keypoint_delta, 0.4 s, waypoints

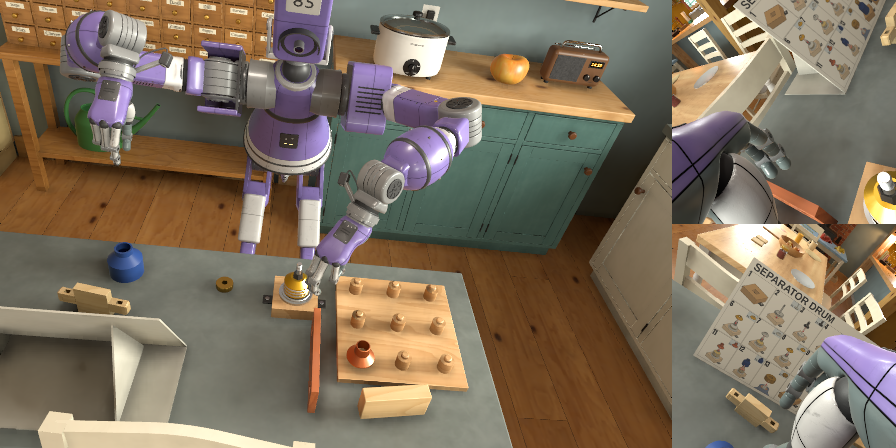R -342 582 877, 0 100 0, -5 0 -100, 23, tips 15 21 124, 16 73 125, 6 44 74, -10 40 66. L 87 735 744, 0 100 1, 61 0 79, 66, tips 15 -6 125, 24 -87 126, 6 -88 126, -10 -40 66. Base. Camera 888, 9 62 78, 99 -14 0

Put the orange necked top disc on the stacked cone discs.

R500500500500500505499500496t500500500i500500500m499500499r500500500 L587535407497502506504500490t500500500i500500500m500500500r500500500 B500500500
